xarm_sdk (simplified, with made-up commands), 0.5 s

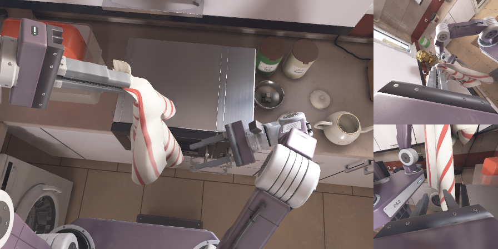R 348 -116 1307, -30 90 -31, 94 34 9, 45. L 362 16 1694, 17 -81 -56, -45 44 -78, 3. Camera 158 -109 2122, 32 4 -95, 10 -99 0
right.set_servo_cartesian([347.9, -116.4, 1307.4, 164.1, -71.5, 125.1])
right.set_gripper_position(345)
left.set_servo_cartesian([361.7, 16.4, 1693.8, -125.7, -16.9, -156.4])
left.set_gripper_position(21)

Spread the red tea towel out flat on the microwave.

right.set_servo_cartesian([331.8, -84.1, 1291.5, 163.1, -73.1, 136.3])
right.set_gripper_position(229)
left.set_servo_cartesian([362.5, 16.7, 1693.7, -125.6, -17.0, -156.5])
left.set_gripper_position(0)
